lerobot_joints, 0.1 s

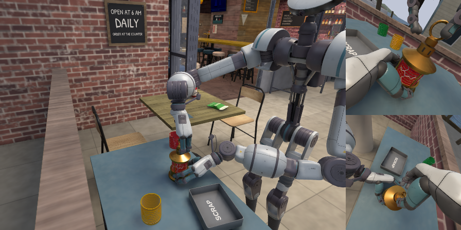R joints 68 35 -62 94 71 -81 -17, 675 -96 194, -11 -27 -96, 37 88 -29, 44, tips 24 27 153, 34 91 155, 10 91 154. L joints 30 19 -57 96 -26 -51 132, 667 -106 26, 50 -67 -55, -81 -59 -1, 87, tips 25 -5 153, 35 -110 154, 11 -114 154. Torso joints 560. Camera 1137 555 694, -49 -77 -41, -85 53 2
{"right_j1.pos": 68.4, "right_j2.pos": 35.2, "right_j3.pos": -62.4, "right_j4.pos": 93.5, "right_j5.pos": 71.4, "right_j6.pos": -80.6, "right_j7.pos": -17.1, "right_grip.pos": 37, "right_thumb_x.pos": 24.1, "right_thumb_y.pos": 26.7, "right_thumb_z.pos": 152.8, "right_index_x.pos": 33.9, "right_index_y.pos": 91.1, "right_index_z.pos": 154.8, "right_middle_x.pos": 9.5, "right_middle_y.pos": 91.2, "right_middle_z.pos": 154.3, "left_j1.pos": 29.9, "left_j2.pos": 19.2, "left_j3.pos": -57.4, "left_j4.pos": 96.0, "left_j5.pos": -26.2, "left_j6.pos": -50.6, "left_j7.pos": 132.0, "left_grip.pos": 73, "left_thumb_x.pos": 24.9, "left_thumb_y.pos": -4.6, "left_thumb_z.pos": 153.3, "left_index_x.pos": 35.2, "left_index_y.pos": -109.9, "left_index_z.pos": 154.3, "left_middle_x.pos": 11.3, "left_middle_y.pos": -114.5, "left_middle_z.pos": 154.0, "t1.pos": 560.2}

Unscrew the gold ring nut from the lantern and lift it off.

{"right_j1.pos": 69.5, "right_j2.pos": 33.7, "right_j3.pos": -62.2, "right_j4.pos": 89.6, "right_j5.pos": 72.1, "right_j6.pos": -80.8, "right_j7.pos": -20.2, "right_grip.pos": 40, "right_thumb_x.pos": 21.9, "right_thumb_y.pos": 23.3, "right_thumb_z.pos": 153.7, "right_index_x.pos": 33.9, "right_index_y.pos": 90.4, "right_index_z.pos": 154.8, "right_middle_x.pos": 9.5, "right_middle_y.pos": 90.6, "right_middle_z.pos": 154.2, "left_j1.pos": 30.0, "left_j2.pos": 19.0, "left_j3.pos": -57.4, "left_j4.pos": 95.3, "left_j5.pos": -25.5, "left_j6.pos": -50.4, "left_j7.pos": 132.0, "left_grip.pos": 61, "left_thumb_x.pos": 23.4, "left_thumb_y.pos": -40.9, "left_thumb_z.pos": 150.4, "left_index_x.pos": 32.8, "left_index_y.pos": -90.3, "left_index_z.pos": 153.5, "left_middle_x.pos": 8.6, "left_middle_y.pos": -96.4, "left_middle_z.pos": 152.9, "t1.pos": 559.4}
